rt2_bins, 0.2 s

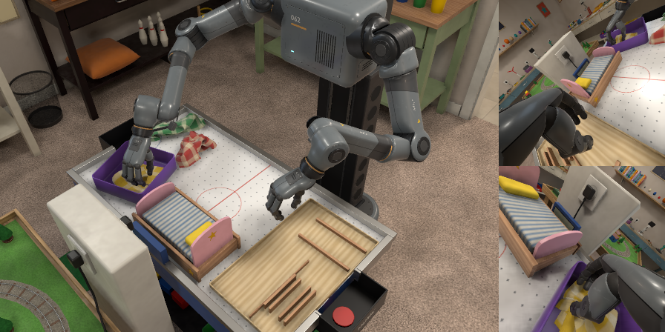R 659 -229 58, -1 1 -100, 95 32 -1, 32, tips 17 23 124, 26 71 125, 6 71 125, -15 72 121. L 515 232 148, 1 0 -100, -87 49 0, 30, tips 17 -24 123, 26 -70 124, 6 -70 124, -15 -70 121. Base. Camera 1134 753 1070, -50 -52 -69, -70 72 -4

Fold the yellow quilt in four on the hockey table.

0 128 128 123 128 128 128 170 128 128 128 128 128 128 128 128 128 128 128 128 128 128 128 128 128 128 175 128 128 128 128 128 128 128 128 128 128 128 128 128 128 128
